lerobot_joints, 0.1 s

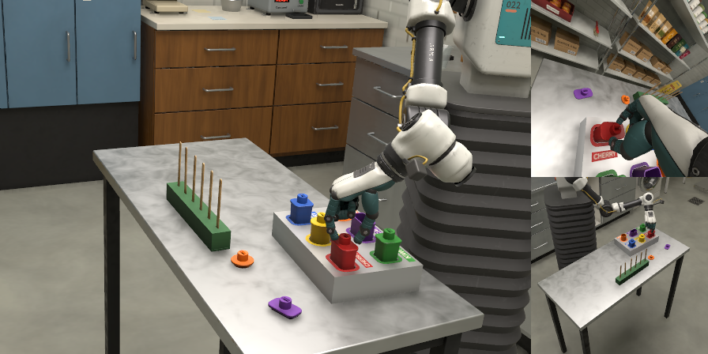R joints 31 2 71 -38 -102 84, 510 -358 107, -1 -3 -100, -6 -100 3, 15, tips 15 26 124, 15 67 125, 7 45 63, -10 43 56, -22 42 51. Torso joints 459. Base. Camera 1640 -471 641, -93 -3 -36, -6 100 7
{"j1.pos": 31.4, "j2.pos": 1.9, "j3.pos": 71.2, "j4.pos": -38.2, "j5.pos": -101.8, "j6.pos": 83.9, "grip.pos": 15, "thumb_x.pos": 15.3, "thumb_y.pos": 26.2, "thumb_z.pos": 124.1, "index_x.pos": 15.4, "index_y.pos": 66.9, "index_z.pos": 125.0, "middle_x.pos": 6.5, "middle_y.pos": 45.2, "middle_z.pos": 62.9, "ring_x.pos": -10.2, "ring_y.pos": 43.2, "ring_z.pos": 55.8, "little_x.pos": -22.0, "little_y.pos": 42.1, "little_z.pos": 50.8, "t1.pos": 458.9, "forward.pos": 0.0, "left.pos": 0.0, "turn_left.pos": 0.0}

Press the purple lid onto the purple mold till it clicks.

{"j1.pos": 31.4, "j2.pos": 1.9, "j3.pos": 71.2, "j4.pos": -38.2, "j5.pos": -101.7, "j6.pos": 83.9, "grip.pos": 17, "thumb_x.pos": 15.5, "thumb_y.pos": 24.9, "thumb_z.pos": 124.0, "index_x.pos": 15.3, "index_y.pos": 67.6, "index_z.pos": 125.0, "middle_x.pos": 6.5, "middle_y.pos": 45.2, "middle_z.pos": 68.9, "ring_x.pos": -10.3, "ring_y.pos": 40.2, "ring_z.pos": 61.8, "little_x.pos": -21.0, "little_y.pos": 39.1, "little_z.pos": 53.8, "t1.pos": 458.9, "forward.pos": 0.1, "left.pos": 0.0, "turn_left.pos": 0.0}
